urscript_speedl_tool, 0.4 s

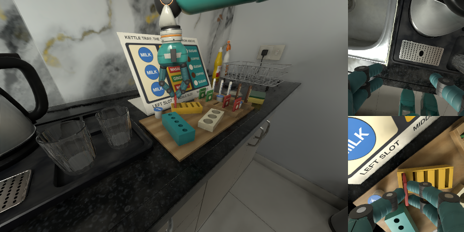R 3 131 388, 7 100 1, 99 -7 8, 1, tips 0 -9 146, 12 9 147, -12 9 147. L -350 -5 20, 0 100 1, 66 -1 75, 70, tips 0 44 146, 12 -42 147, -12 -42 147. Base. Head -38 30. Camera 214, 0 50 87, 100 0 0

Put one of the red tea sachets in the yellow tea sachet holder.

speedl(in_tool([0.000, -0.002, 0.020, 0.00, 0.00, 0.00]), a=5) # right
rq_move(253) # right
set_thumb([0.000, -0.023, 0.009]) # right
set_index([0.000, 0.018, 0.007]) # right
set_middle([0.000, 0.019, 0.007]) # right
speedl(in_tool([0.000, 0.000, 0.000, 0.00, 0.00, 0.00]), a=5) # left
rq_move(113) # left
set_thumb([0.000, 0.000, 0.000]) # left
set_index([0.000, 0.000, 0.000]) # left
set_middle([0.000, 0.000, 0.000]) # left
set_base([0.000, 0.000, 0.000])
set_head([0.00, 0.00])
